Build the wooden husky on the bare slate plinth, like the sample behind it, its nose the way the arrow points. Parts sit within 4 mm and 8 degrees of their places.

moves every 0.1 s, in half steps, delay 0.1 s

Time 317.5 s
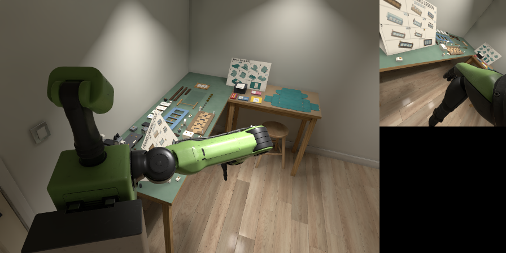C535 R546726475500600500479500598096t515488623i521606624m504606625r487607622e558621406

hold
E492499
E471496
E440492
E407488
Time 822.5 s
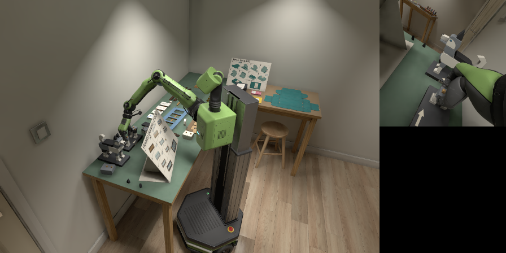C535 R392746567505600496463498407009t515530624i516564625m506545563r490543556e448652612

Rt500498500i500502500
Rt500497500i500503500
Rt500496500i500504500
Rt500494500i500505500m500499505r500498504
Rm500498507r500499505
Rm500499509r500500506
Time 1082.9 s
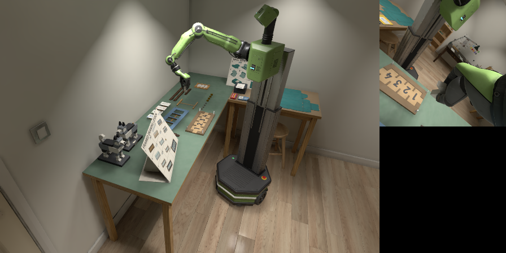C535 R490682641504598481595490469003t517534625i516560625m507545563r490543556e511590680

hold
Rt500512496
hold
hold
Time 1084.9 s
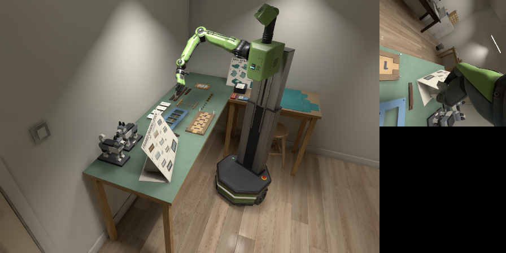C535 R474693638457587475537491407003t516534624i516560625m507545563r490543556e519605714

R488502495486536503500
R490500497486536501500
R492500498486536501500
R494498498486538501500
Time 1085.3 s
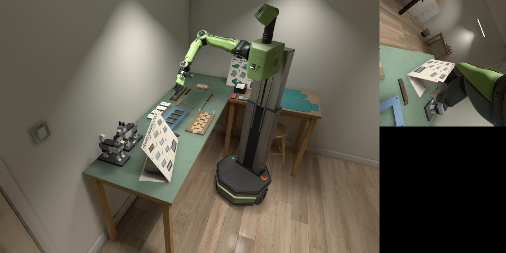C535 R471693638449584479508481402003t516534624i516560625m507545563r490543556e524615722

R496496498486538499500
R496494498484536497500
R498494500484536497500
R498494502484536497500
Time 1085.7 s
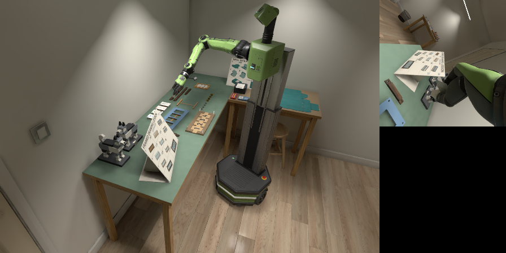C535 R470692638446583484484471405003t516534624i516560625m507545563r490543556e527622726

R498494502484536497500
R498494504484534497500
R496494508486536497500
R489492511486536495500
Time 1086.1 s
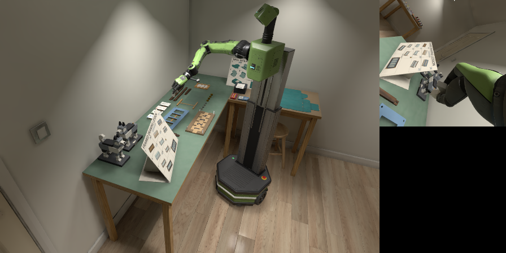C535 R470691639445583489460462417003t516534624i516560625m507545563r490543556e531633729

R483492517486536497500
R477494523488538497500
R472496528488538497500
R466498532490538497500
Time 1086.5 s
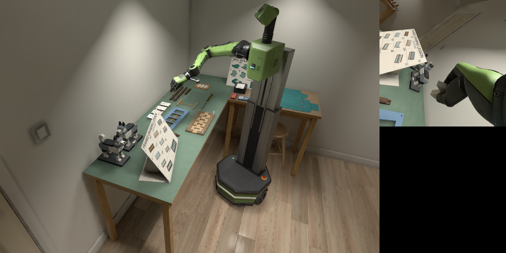C535 R466690643445584496438456435003t516534624i516560625m507545563r490543556e535643729

R462500538492538500500
R459502542494538498500
R459502544494538498500
R459506548494540496500
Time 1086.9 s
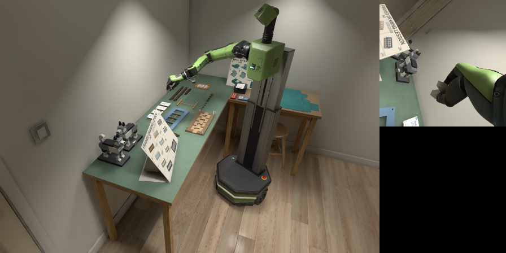C535 R457690653448585507420454461003t516534624i516560625m507545563r490543556e537654725

R461510548494540496500
R463512548494538494500
R467514548494538494500
R471516548494538492500
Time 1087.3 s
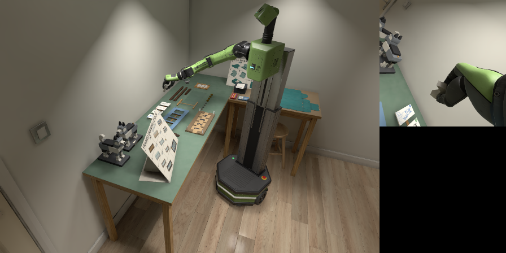C535 R450693663454587516411457484003t516534624i516560625m507545563r490543556e537660721

R477520547497538490500
R481524545497536488500
R488526539495536488500
R494528534495536486500
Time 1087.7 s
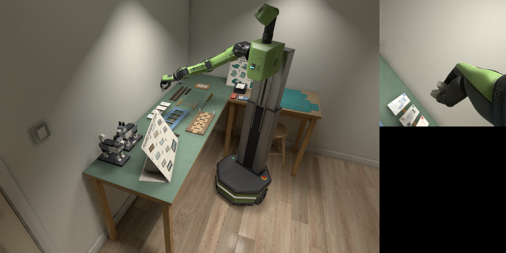C535 R446699673469592524407465514003t516534624i516560625m507545563r490543556e535668712

R498532528495536484500t500511497i502488496
R503534522495534482500
R509534515493532480500
R514534509493530480500
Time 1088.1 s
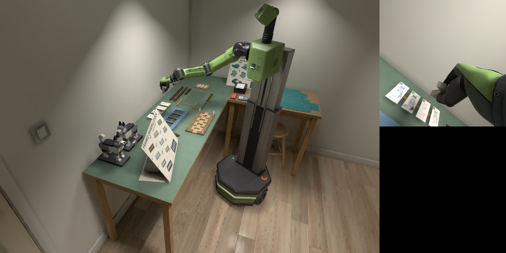C535 R446706678486596526409477535003t516534624i517560625m507545563r490543556e534671705

R510520505497518488500
R504506502498506496500
hold
R502498500500500500500
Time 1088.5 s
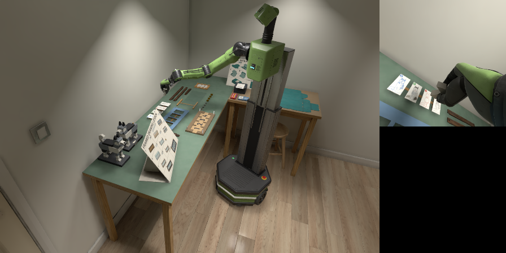C535 R448710678496597524412485546003t515534625i517560625m507545563r490543556e532673699

hold
R500500498
R502506498498504496500
R506510498498510492500
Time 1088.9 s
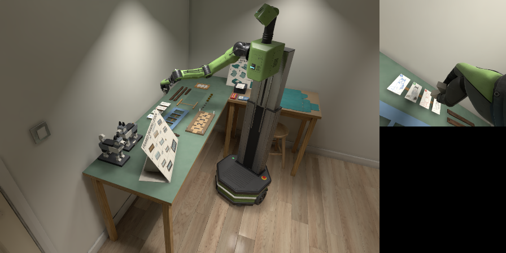C535 R448710678497597524413485546003t515534625i517560625m507545563r490543556e532673699

R506508498
hold
hold
hold
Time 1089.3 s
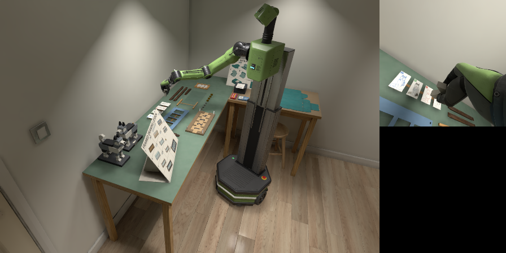C535 R449711678501597524414489550003t515534625i517560625m507545563r490543556e532674697

hold
hold
R498498500t502512496i501488496
hold
hold
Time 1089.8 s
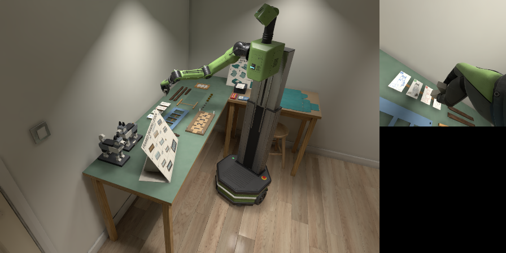C535 R449711678501597524414489550003t516534624i516560625m507545562r490543556e532674697

hold
B503500501
B511500503
B523500506
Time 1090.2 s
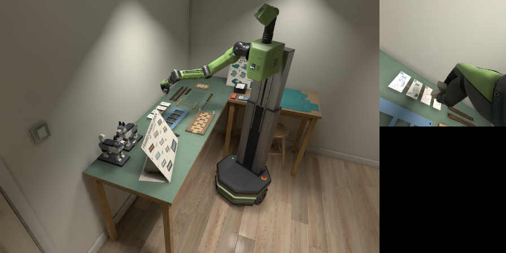C535 R449711678501597524414489550003t516534624i516560625m507545562r490543556e531674697

B535500510
B546501514
B555501517
B561501518
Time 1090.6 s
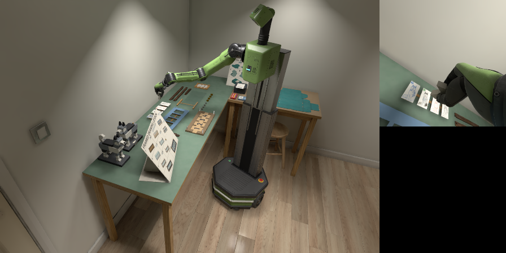C535 R437711660500597524412489547003t516534624i516560625m507545562r490543556e521674684

B565501518
B566501519
B565501518
B562501517
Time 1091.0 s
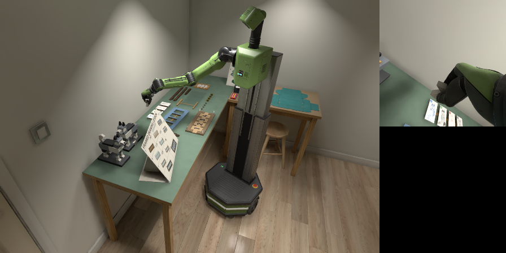C535 R415711626499597524410489541003t516534624i516560625m507545562r490543556e495674653

B557501516
B549501514
B539501511
B527500507
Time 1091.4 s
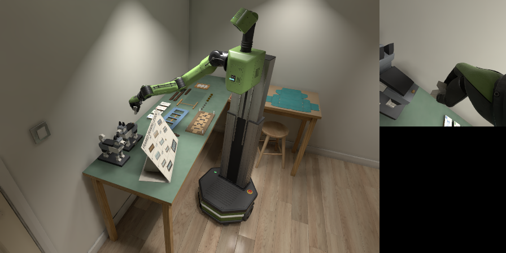C535 R402711603498597524408489538003t516534624i516560625m507545562r490543556e482674635

B516500503
hold
Rt500511496
hold
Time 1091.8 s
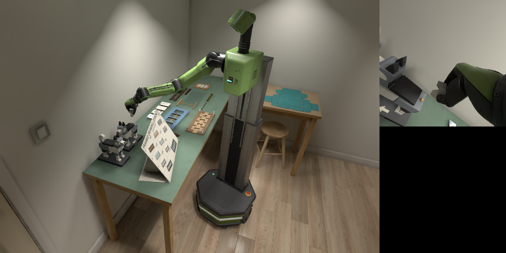C535 R398711597498597524408489537003t516534624i516560625m507545562r490543556e477674627

hold
hold
R497518495498498500500
R496536497496496499500
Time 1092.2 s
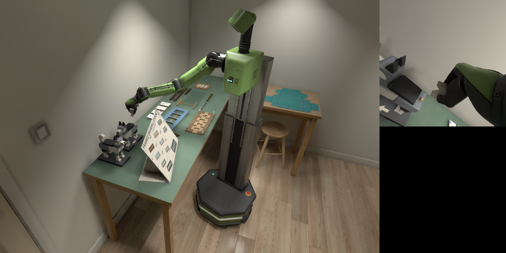C535 R398712597498597523408489536003t515534624i516559625m507545562r490543556e477674628

R498544498494496499500
R499540496
R501526496496498499500
R500510498
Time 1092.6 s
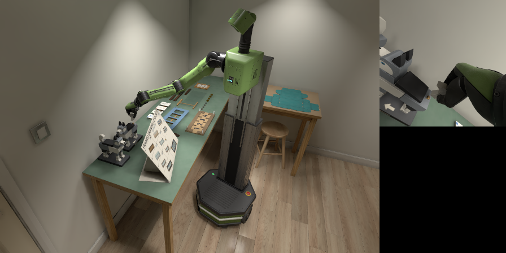C535 R398720596498598520407491535003t515533624i516559625m507545562r490543556e479676627

hold
hold
R502508502
R501518504498500502500
R502518502
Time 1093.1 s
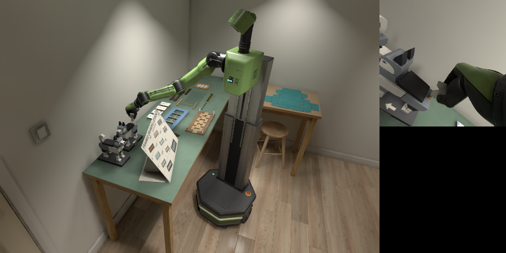C535 R398721596498598520407491535003t515533624i516559625m507545562r490543556e479676627

R500510500
R500506500
R500504500500500500500
R500504500
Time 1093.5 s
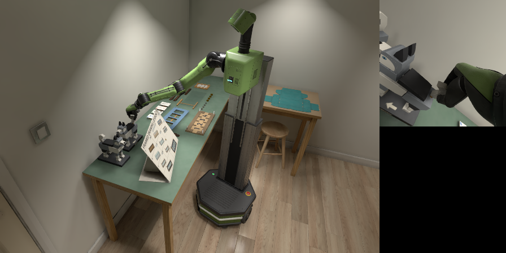C535 R398724597497598519407491535003t515533624i516559625m507545562r490543556e480677627

R500504500
R500506498
R500508498500498500500
hold
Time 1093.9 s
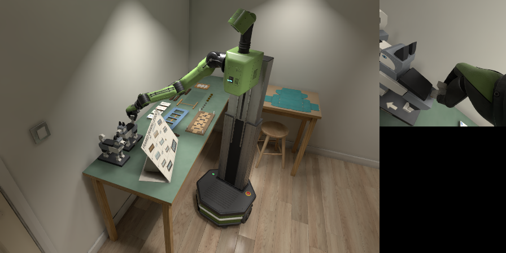C535 R398725597498598518407491535003t515533624i516559625m507545562r490543556e480677627

R500500500500500500500
hold
hold
R502502500
R502506500
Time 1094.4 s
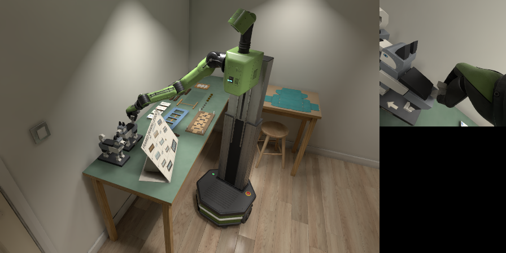C535 R398726597498598518406491534003t515533624i516559625m507545562r490543556e480677627

R500506500
R500506500
R500502500500500502500
hold
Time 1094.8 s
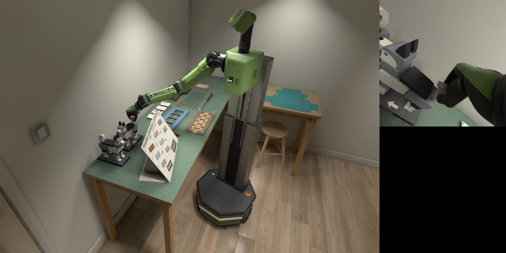C535 R398727597498598518406492534003t515534624i516559625m507545562r490543556e481678627

R500500500500500500500
hold
Rt501509498i501491497
Rt500503499i500497499
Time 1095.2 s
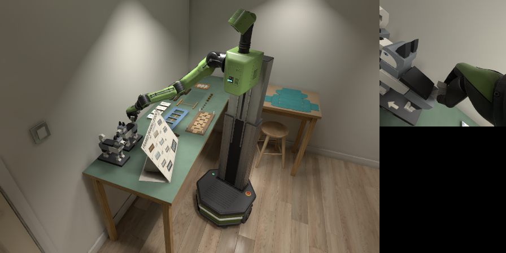C535 R398727597497598518406491534003t515534624i516559625m507545562r490543556e481678627

Rt500499500i500501500
Rt500498500i500502500
Rt500497500i500503500
Rt500496500i499504500
